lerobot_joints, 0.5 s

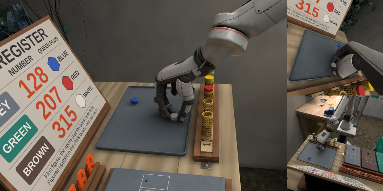R joints 13 8 120 -36 18 36, 623 -143 27, 3 -2 -100, 90 -44 4, 17, tips 22 47 176, 34 86 177, 8 85 178, -14 58 82, -30 58 75. Torso joints 431. Camera 479 542 498, 28 -82 -50, -96 -27 -9
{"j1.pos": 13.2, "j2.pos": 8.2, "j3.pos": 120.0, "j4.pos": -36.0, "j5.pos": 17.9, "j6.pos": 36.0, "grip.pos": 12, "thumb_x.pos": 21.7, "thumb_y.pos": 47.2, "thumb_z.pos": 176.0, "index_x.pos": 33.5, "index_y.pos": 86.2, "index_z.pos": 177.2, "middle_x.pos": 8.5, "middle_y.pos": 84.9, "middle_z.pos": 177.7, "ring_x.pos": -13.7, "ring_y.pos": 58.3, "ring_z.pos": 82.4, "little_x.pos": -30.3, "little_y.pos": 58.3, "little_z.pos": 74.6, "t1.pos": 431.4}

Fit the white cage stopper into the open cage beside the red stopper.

{"j1.pos": 12.5, "j2.pos": -0.6, "j3.pos": 119.3, "j4.pos": -29.5, "j5.pos": 28.4, "j6.pos": 24.4, "grip.pos": 1, "thumb_x.pos": 21.2, "thumb_y.pos": 55.3, "thumb_z.pos": 174.0, "index_x.pos": 33.1, "index_y.pos": 83.7, "index_z.pos": 176.5, "middle_x.pos": 8.3, "middle_y.pos": 80.5, "middle_z.pos": 175.9, "ring_x.pos": -14.8, "ring_y.pos": 60.8, "ring_z.pos": 79.0, "little_x.pos": -30.2, "little_y.pos": 59.3, "little_z.pos": 72.7, "t1.pos": 431.4}
